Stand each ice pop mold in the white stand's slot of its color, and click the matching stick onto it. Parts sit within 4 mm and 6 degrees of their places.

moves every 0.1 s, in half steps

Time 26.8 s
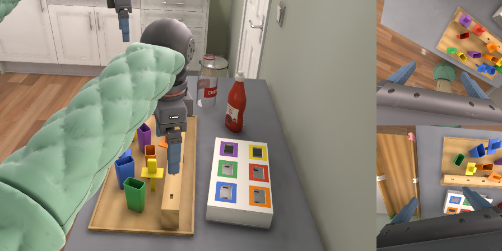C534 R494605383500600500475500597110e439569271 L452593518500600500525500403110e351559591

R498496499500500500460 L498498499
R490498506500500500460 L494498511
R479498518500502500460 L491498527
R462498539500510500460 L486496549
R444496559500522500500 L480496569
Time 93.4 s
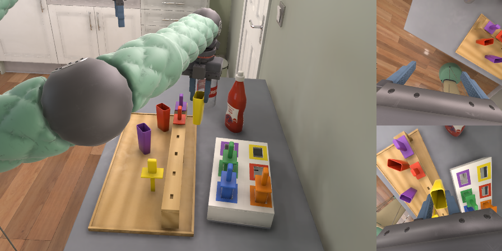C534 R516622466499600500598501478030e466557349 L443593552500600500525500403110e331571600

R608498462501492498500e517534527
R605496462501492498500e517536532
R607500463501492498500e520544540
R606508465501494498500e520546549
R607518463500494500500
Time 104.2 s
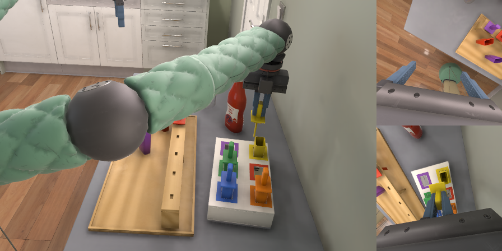C534 R556623452498600500599502485012e470567354 L443593552500600500525500403110e331571600

R541514512
R517508502
R503504499
hold
hold
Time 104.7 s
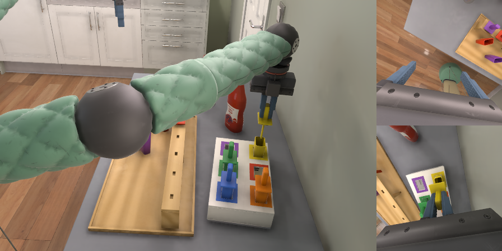C534 R559626453500600500599500486012e471571359 L443593552500600500525500403110e331571600

hold
hold
R497510496
R497524496
R497550496498498499500
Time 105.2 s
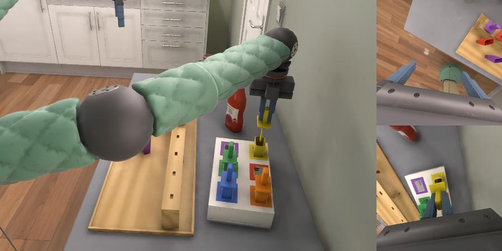C534 R560629453500600500599500486012e472572359 L443593552500600500525500403110e331571600

R499566497
R497568496
R499554497
R496536498
R496526498
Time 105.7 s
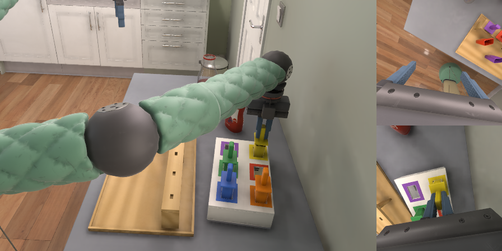C534 R560644453500600499599500487012e474579358 L443593552500600500525500403110e331571600

R497522496
R497524496
R499532497e507528526
R499540497e507528526
R499542497
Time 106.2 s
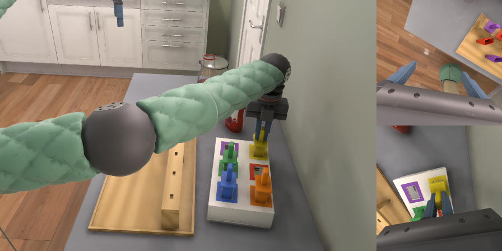C534 R559645453501600499599499487012e474580359 L442592552500600500525500403110e331571600

hold
R499534497501500503500
R499522497
R499502497
R497482496
